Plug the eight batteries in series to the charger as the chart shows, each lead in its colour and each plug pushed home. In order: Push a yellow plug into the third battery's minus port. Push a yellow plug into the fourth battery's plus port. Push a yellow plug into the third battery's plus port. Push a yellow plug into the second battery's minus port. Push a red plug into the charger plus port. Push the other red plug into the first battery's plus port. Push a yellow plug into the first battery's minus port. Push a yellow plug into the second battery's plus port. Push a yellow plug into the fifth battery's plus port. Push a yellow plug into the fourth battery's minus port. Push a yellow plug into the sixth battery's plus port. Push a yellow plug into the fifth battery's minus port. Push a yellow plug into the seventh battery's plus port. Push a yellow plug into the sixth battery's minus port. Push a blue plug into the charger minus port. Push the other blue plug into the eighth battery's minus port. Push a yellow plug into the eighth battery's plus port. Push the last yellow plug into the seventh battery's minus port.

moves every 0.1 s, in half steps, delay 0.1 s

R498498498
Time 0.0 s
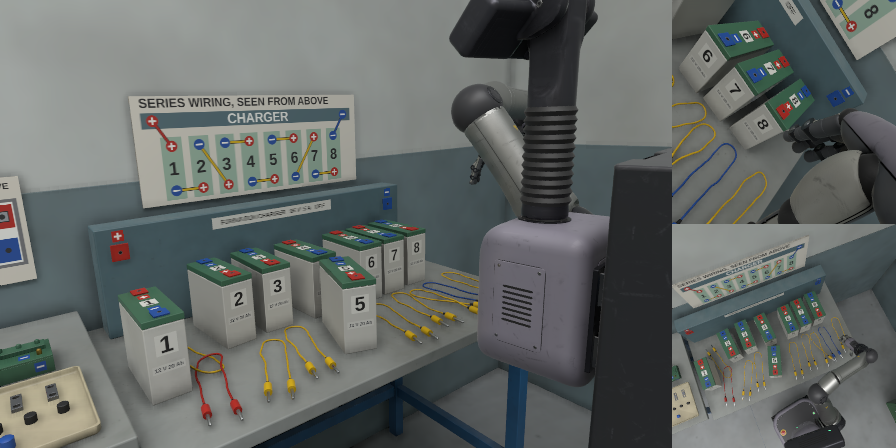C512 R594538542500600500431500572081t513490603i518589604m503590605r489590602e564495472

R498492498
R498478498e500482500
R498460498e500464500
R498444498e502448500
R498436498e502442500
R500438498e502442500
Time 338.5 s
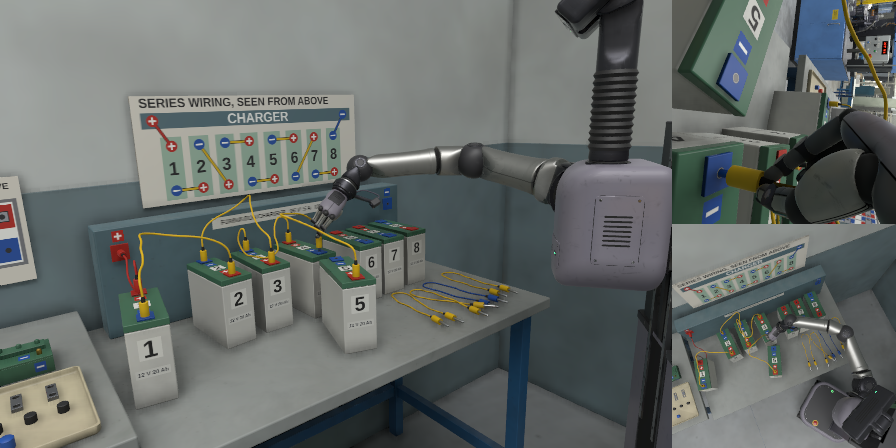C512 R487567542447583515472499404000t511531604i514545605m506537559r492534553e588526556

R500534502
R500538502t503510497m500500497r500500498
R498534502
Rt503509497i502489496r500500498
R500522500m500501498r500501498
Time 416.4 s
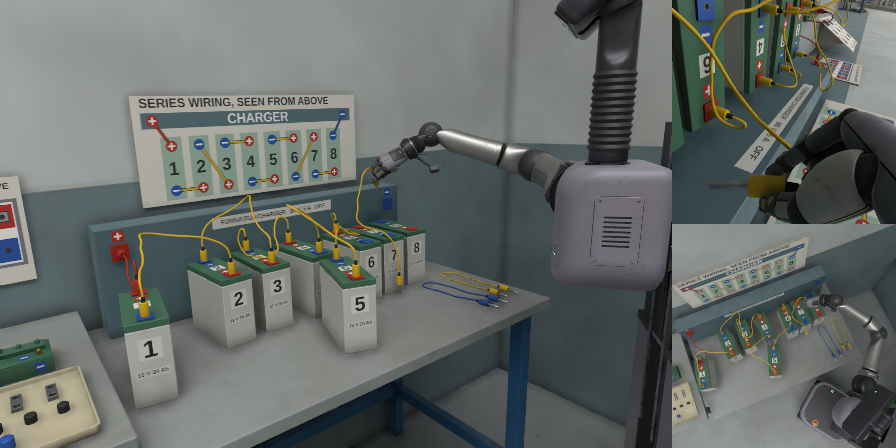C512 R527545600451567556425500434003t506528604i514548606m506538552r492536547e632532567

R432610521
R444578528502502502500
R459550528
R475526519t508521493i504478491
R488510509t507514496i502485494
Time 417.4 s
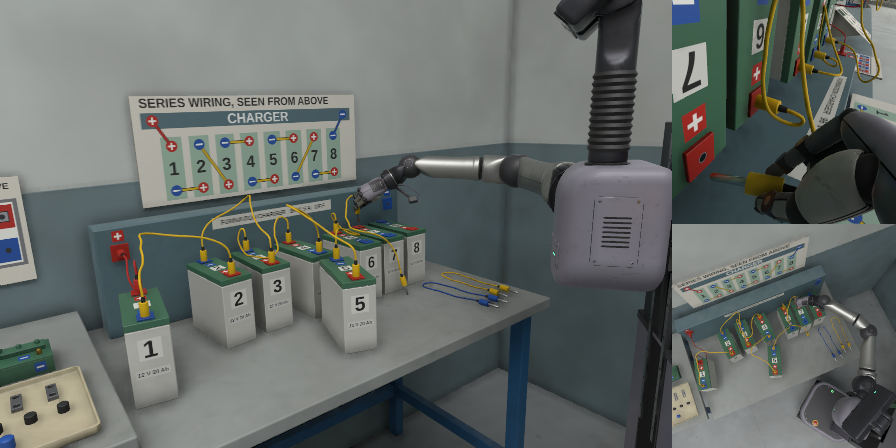C512 R515564606450565557424500435005t508526605i513548606m506538552r492536547e620535567

hold
R502496498
hold
hold
hold
R503498497483500502500
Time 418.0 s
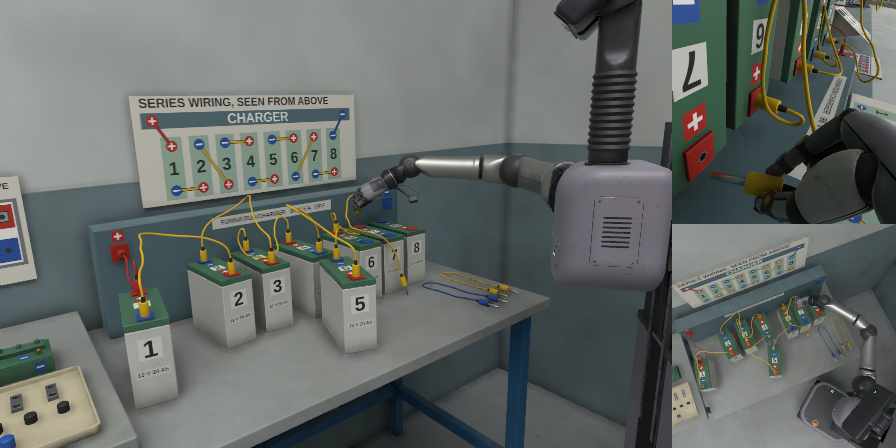C512 R515564606450565557424500435005t509526605i513548606m506538552r492536547e620535567

R505498497468498507500
R505502497468498507500
R502508498476498505500
R500512498487500503500
R500516498
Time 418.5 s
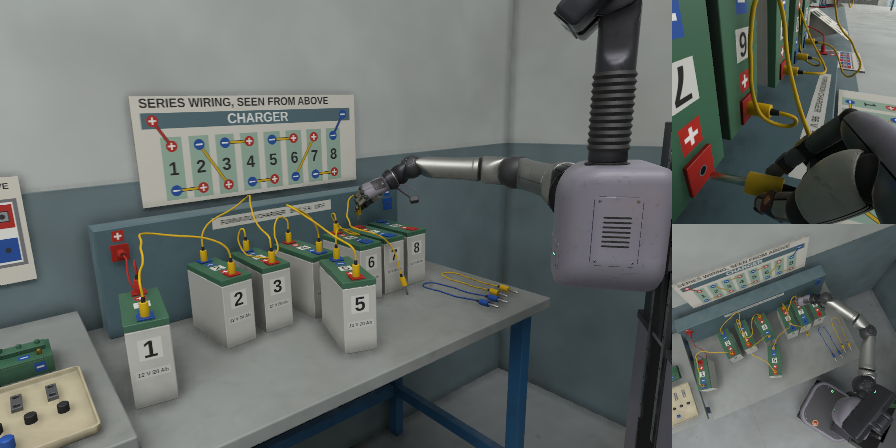C512 R515565606448572546425487435005t509526605i513548606m506538552r492536547e619536567

R502516498
R504516499
R504518499
R502520498
R502522498
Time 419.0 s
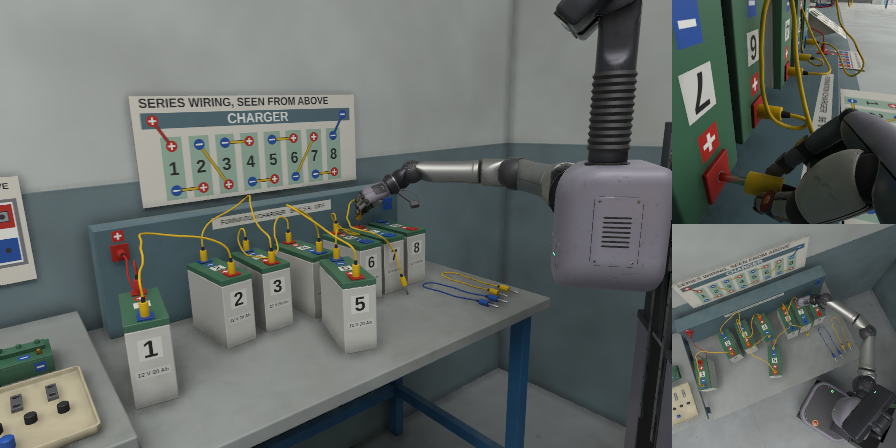C512 R516569606448573545425485436005t509526605i513548606m506538552r492536547e620537567

R500522498
R500520498t505517495i503484494
Rt506519494i503481493
Rt507521493i504479492
Rt507523492i502477490
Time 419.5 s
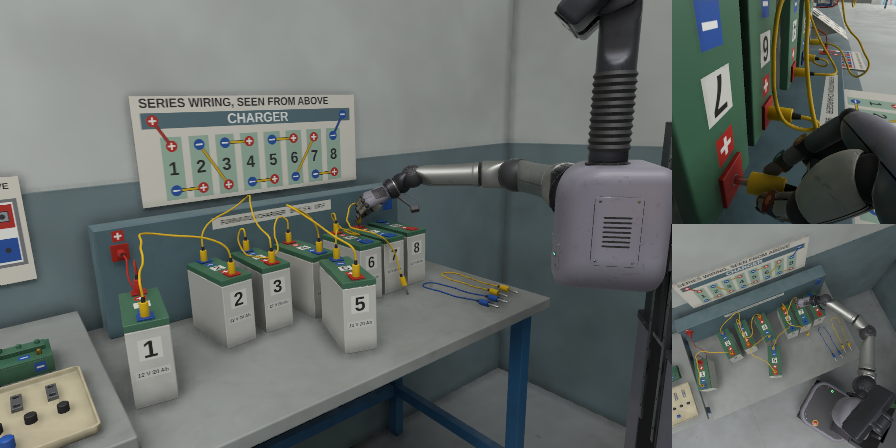C512 R516571606447572545425485436003t508527605i518548607m506538552r492536547e620538567

Rt507525490i499476488
Rt508526490i503474487
hold
R500502500503500497500t509525491i503475488
R498500498512500484500t508517494i502484492m500499503r500499502
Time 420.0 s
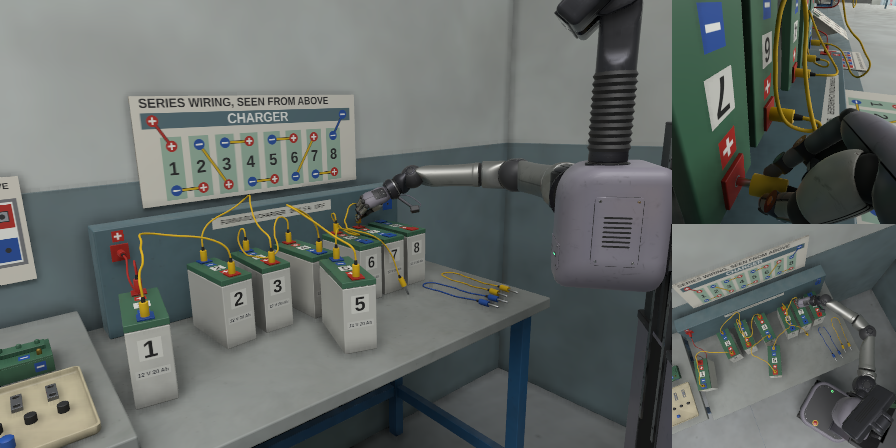C512 R516572606447572545425485436003t506527604i514548606m506538552r492536547e620538567

R497498497518498473500t507503499i500499498m500499505r500499504
R496492501513500472500t506495500i498509499m500498507r500497506
R497484503503500478500t506494500i497510499m500500505r500498506
R497468503497500487500t504494500i498510500m500500505
R498458502494500490500t501497500i498505500r500500503
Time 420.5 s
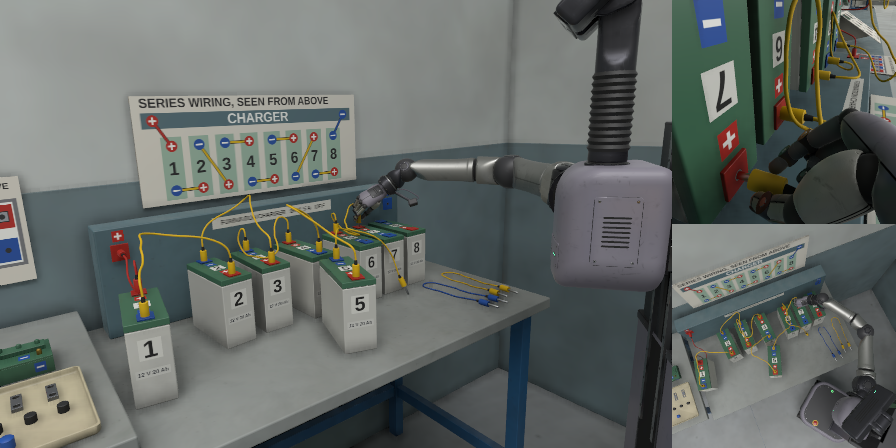C512 R516571606458576549424500435011t512523605i514556605m506536559r492534554e616536567

R498464500495500495500i499501500
hold
hold
Ri500499500
hold
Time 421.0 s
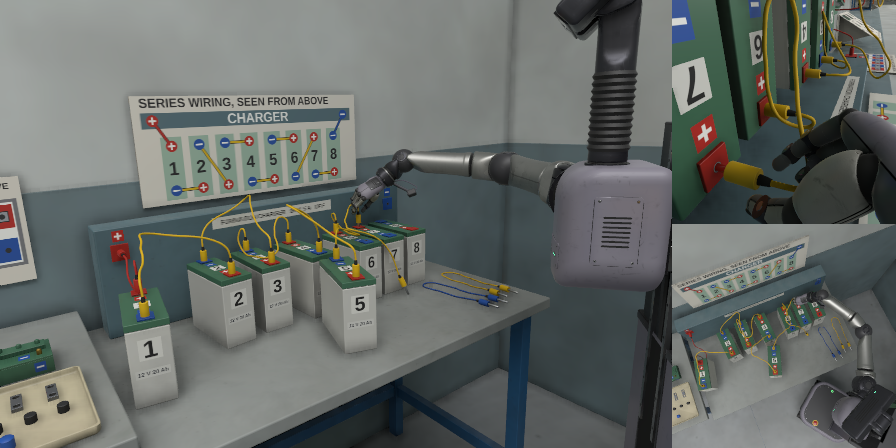C512 R515566607460579547424500435014t513521605i512558605m506536562r492534556e613533566

hold
R498498498498500500500t499505500i500495500
R498498498495500497500
R498498500493500494500t500505500i501495500
R498498500493500494500t501505500i501495500
R498498498493500494500t500504500i500495500
R500498498493500494500t500504500i500495500
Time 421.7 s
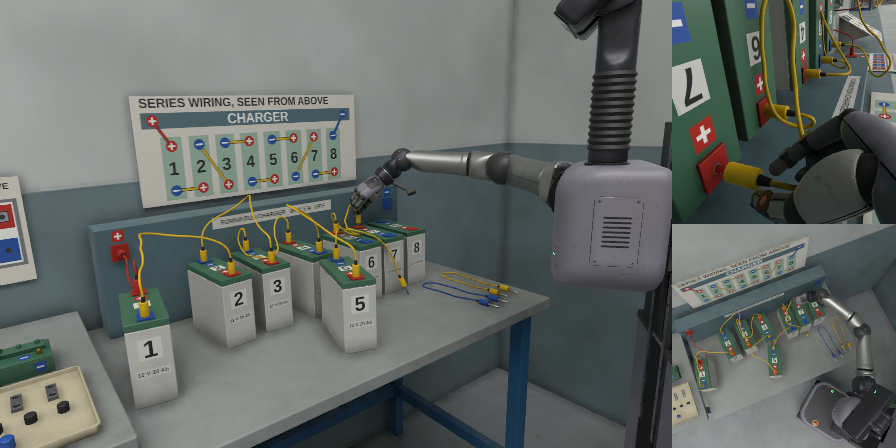C512 R515566607462581544424500435006t513526605i513553605m506537562r492534556e611533566

R500500498t500503500
R500502498497500497500t501505499i501495499r500500499
R500508498t500503500i500498500r499500500
R500514498t500503499i500496499
R500520498t500507497i501492497m500500498r500500498
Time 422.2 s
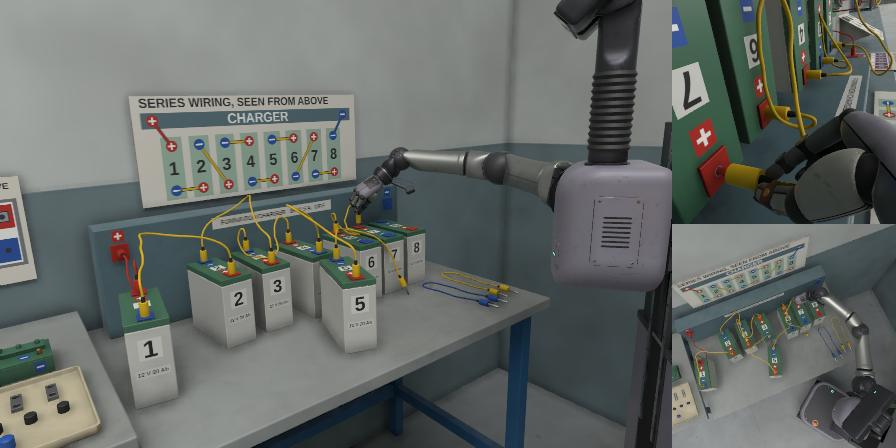C512 R515567607464584541424500435000t513531604i513547605m506537562r492534555e608533565

R500522498t502511496i502489495m500500497
R502526500i502490496
R502530500i502490496m500500497r500500498
R502534500m500500497r500500498
R502538502r500500498
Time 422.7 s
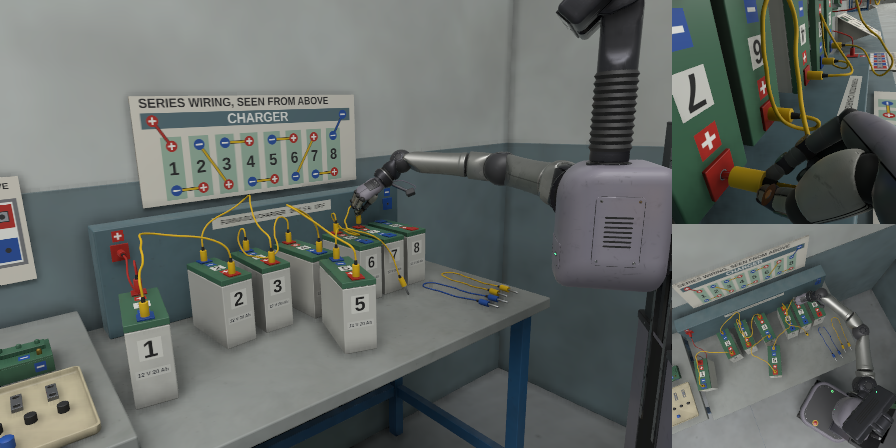C512 R515568606463583541424499435000t511531604i514546605m506537559r492534553e609533566

hold
R500530502m500500497r500500498
hold
hold
R502506500m500500498r500500498
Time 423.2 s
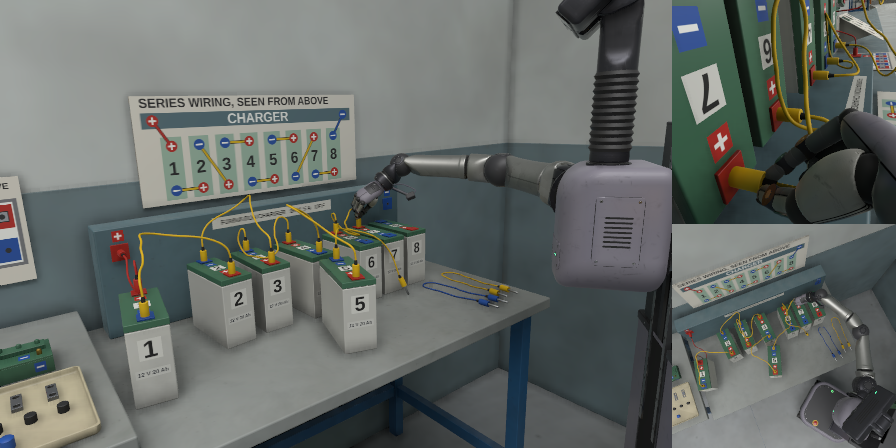C512 R515571606463583541424499435000t510531604i514545604m506537554r492534550e609534566

R503488497t503504498i501498499m500500501r500501500e504502501
R511458488t502491500i499511501m500500504r500500504
R523430472t502483501i499520501m500498506r500500506
R548426441500500502500t501481501i499520501m499500507
R572450410497500505500t500487500i499513500r500500503
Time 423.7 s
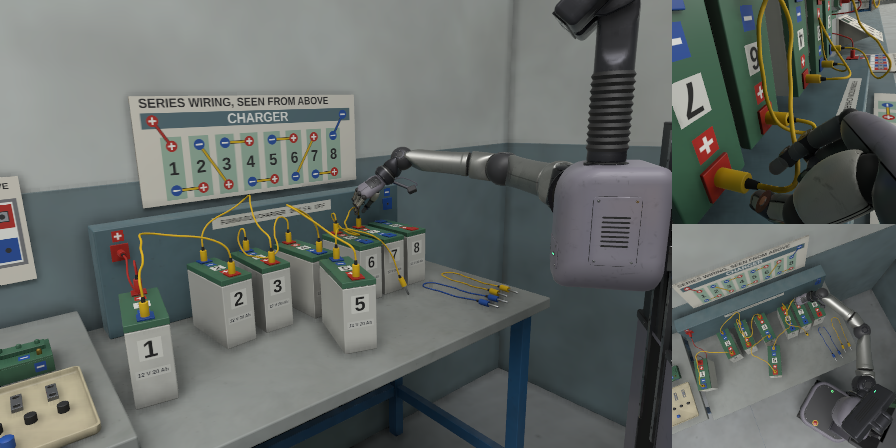C512 R517564604464584541424500435014t513521605i513559606m506536558r492534554e611533566

R589492389490500510500
R595524380487500513500t500498500i500501500
R598550377487500511500
R594566376493500505500
R589580379503500488500
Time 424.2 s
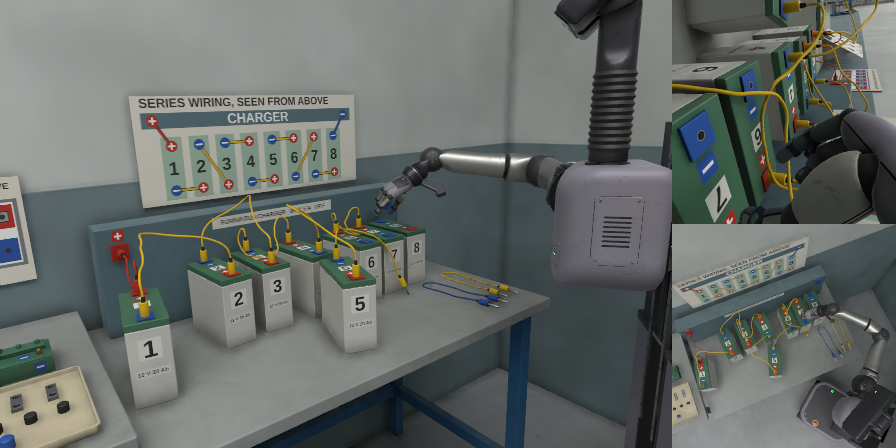C512 R534565583459583537424491436028t513511605i513567606m505537562r492534555e637536566

R581594385515500471500
R569614405527500453500
R551628428534500442500
R522630468533500446500
R497618503526500459500
